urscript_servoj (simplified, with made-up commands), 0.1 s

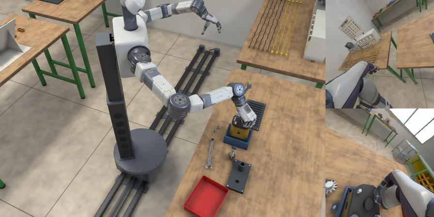R joints 76 68 -81 88 48 -79 82, 582 -529 180, -1 0 -100, 53 -85 0, 4, tips 16 33 124, 16 60 125, 7 44 67, -10 40 59, -21 40 54. L joints 69 45 -52 108 52 -93 49, 590 205 298, 0 0 -100, -100 0 0, 96, tips 15 12 123, 21 -106 124, 4 -106 125, -13 -107 122, -28 -104 102. Torso joints 815. Base. Camera 9 -1438 1372, 9 68 -73, 99 -17 -3
right: servoj([1.3202, 1.1924, -1.4156, 1.5309, 0.8423, -1.3847, 1.4368])
right: rq_move(245)
right: set_thumb([0.016, 0.033, 0.124])
right: set_index([0.016, 0.060, 0.125])
right: set_middle([0.007, 0.044, 0.067])
right: set_ring([-0.010, 0.040, 0.059])
right: set_little([-0.021, 0.040, 0.054])
left: servoj([1.2072, 0.7777, -0.9149, 1.8878, 0.9035, -1.6191, 0.8582])
left: rq_move(0)
left: set_thumb([0.015, 0.012, 0.123])
left: set_index([0.021, -0.106, 0.124])
left: set_middle([0.004, -0.106, 0.125])
left: set_ring([-0.013, -0.107, 0.122])
left: set_little([-0.028, -0.104, 0.102])
set_torso([0.815])
set_base([0.000, 0.000, 0.0000])

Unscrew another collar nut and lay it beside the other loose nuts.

right: servoj([1.3359, 1.3165, -1.4602, 1.5613, 1.0071, -1.0158, 0.9260])
right: rq_move(255)
right: set_thumb([0.017, 0.046, 0.120])
right: set_index([0.018, 0.048, 0.121])
right: set_middle([0.007, 0.044, 0.064])
right: set_ring([-0.010, 0.041, 0.057])
right: set_little([-0.021, 0.040, 0.053])
left: servoj([1.2074, 0.7765, -0.9161, 1.8856, 0.9024, -1.6189, 0.8572])
set_base([0.000, 0.000, -0.0002])
